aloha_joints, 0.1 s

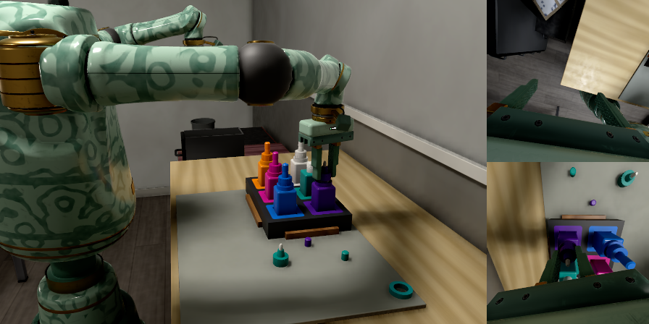R joints 95 17 -98 67 123 -99 161, 567 -106 134, 0 0 -100, -99 -16 0, 29. L joints 125 87 -106 112 141 -126 70, 366 458 254, 1 0 -100, 0 -100 0, 110. Torso joints 368. Base. Camera 196 -868 449, 22 92 -33, 97 -24 -2
[2.174, 1.519, -1.851, 1.952, 2.453, -2.198, 1.215, 1.00, 1.659, 0.297, -1.716, 1.173, 2.144, -1.723, 2.809, 0.26, 0.368, 0.000, 0.000, 0.000]

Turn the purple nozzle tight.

[2.174, 1.519, -1.851, 1.950, 2.453, -2.198, 1.214, 1.00, 1.661, 0.292, -1.724, 1.170, 2.146, -1.717, 2.848, 0.13, 0.368, 0.000, 0.000, 0.000]
